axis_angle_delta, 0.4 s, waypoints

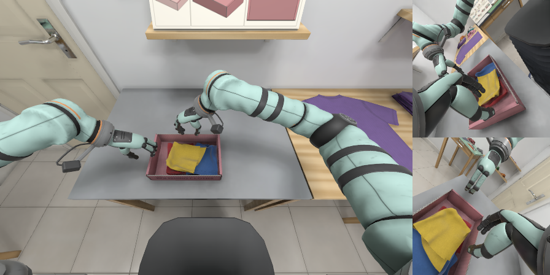R 452 60 892, 0 0 -100, 17 99 0, 35, tips 13 15 105, 18 63 105, 3 63 105. L 365 195 892, 0 0 -100, -24 97 0, 35, tips 13 -16 104, 17 -63 105, 3 -63 105. Base. Head 0 45. Camera 181 1 1280, 54 0 -84, 0 -100 0

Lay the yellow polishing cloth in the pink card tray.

right position: -0.5 -3.8 1.3; rotation: 0.05 0.01 -1.00 5.7; gripper: 7.6; thumb: 0.0 -2.2 0.0; index: 0.0 2.2 0.0; middle: 0.0 2.2 0.0
left position: 0.2 2.5 1.2; rotation: -0.02 0.02 1.00 5.7; gripper: 7.6; thumb: 0.0 2.3 0.0; index: 0.0 -2.3 0.0; middle: 0.0 -2.3 0.0
base: 0.0 0.0 0.0
